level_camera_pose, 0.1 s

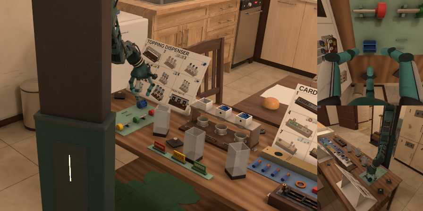R -46 811 1806, 0 100 0, -95 0 -31, 61, tips 0 -39 153, 34 19 153, -33 19 152. Base. Camera 883, 2 43 90, 100 -6 0
R488703702500600500405500469061t500500500i500500500m500500500 B500500500

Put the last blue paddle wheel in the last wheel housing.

R488704702500600500405500469061m500500501
